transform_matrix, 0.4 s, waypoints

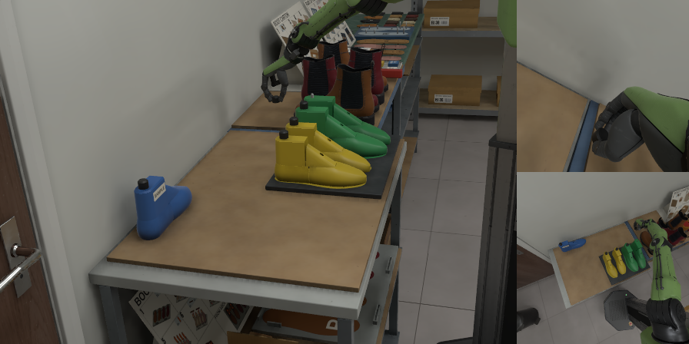R -92 -810 124, 0 0 -100, 16 -99 0, 17, tips 15 31 124, 24 63 126, 6 64 125, -10 42 57. Base. Camera 1494 339 746, -72 -56 -41, -59 80 -7
matrix: 0.988 0.156 -0.004 -0.092 0.156 -0.988 0.000 -0.810 -0.004 0.000 -1.000 0.124; gripper: 0.017; thumb: 0.015 0.031 0.124; index: 0.024 0.063 0.126; middle: 0.006 0.064 0.125; ring: -0.010 0.042 0.057
base: 0.000 0.000 0.000

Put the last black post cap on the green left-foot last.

matrix: 0.862 0.506 0.010 0.059 0.505 -0.862 0.054 -0.798 0.036 -0.041 -0.999 0.123; gripper: 0.003; thumb: 0.016 0.038 0.123; index: 0.023 0.059 0.125; middle: 0.006 0.062 0.124
